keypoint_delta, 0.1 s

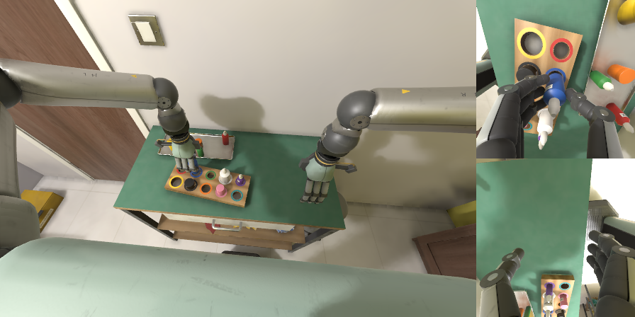R 236 551 269, 0 100 -2, -9 -1 -100, 105, tips 0 -62 145, 23 60 147, 0 60 147, -23 60 147. L -181 588 375, 2 100 0, 10 0 99, 31, tips 0 24 145, 23 -18 146, 0 -25 147, -23 -20 146. Base. Head 5 56. Camera 1492, 0 83 56, 100 0 0

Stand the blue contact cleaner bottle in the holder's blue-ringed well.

R500500500500500504500500495t500500500i500500500m500500500r500500500 L500504501498500485502500515t500497499i500499500m500506499r500500500 B500500500
